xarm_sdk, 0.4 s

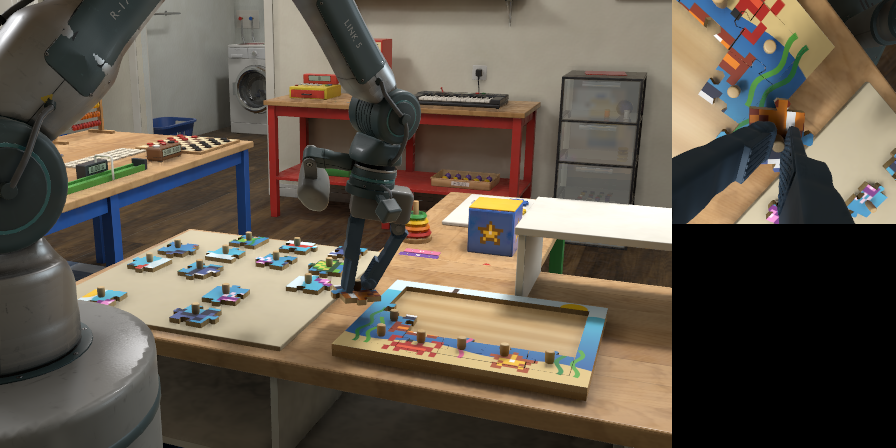R 515 -135 67, -9 14 -99, -53 83 17, 9. Base. Camera -434 -660 461, 83 49 -27, 50 -86 0
arm.set_servo_cartesian([515.4, -135.3, 67.5, 170.3, -0.1, -147.3])
arm.set_gripper_position(90)
base.move(0.0, 0.0, 0.0)

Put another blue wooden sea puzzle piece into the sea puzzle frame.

arm.set_servo_cartesian([528.0, -230.7, 62.6, 170.4, -0.2, -180.3])
arm.set_gripper_position(0)
base.move(0.2, 0.2, 0.0)
